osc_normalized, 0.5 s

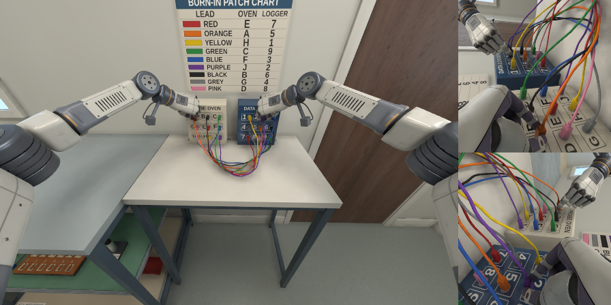R 753 -141 155, 71 2 -71, -4 100 -1, 1, tips 16 36 124, 16 58 126, 7 45 63, -10 43 56, -22 42 51. L 760 147 154, 71 -5 -71, 7 100 0, 1, tips 16 -36 124, 16 -58 126, 7 -45 63, -10 -43 56, -22 -42 51. Base. Head 0 34. Camera 139 0 400, 83 0 -56, 0 -100 0

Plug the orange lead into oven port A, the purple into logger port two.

[0.024, 0.000, -0.002, 0.000, 0.000, 0.000, 1.00, -0.005, 0.016, -0.005, 0.005, -0.021, -0.009, 0.000, 0.000, 0.000, 0.000, 0.000, 0.000, 0.000, 0.000, 0.000, 0.026, -0.003, 0.000, 0.000, 0.000, 0.000, 1.00, -0.001, -0.025, -0.011, 0.005, 0.027, -0.016, 0.000, 0.000, 0.000, 0.000, 0.000, 0.000, 0.000, 0.000, 0.000, 0.000, 0.000, 0.000, 0.000, 0.000]
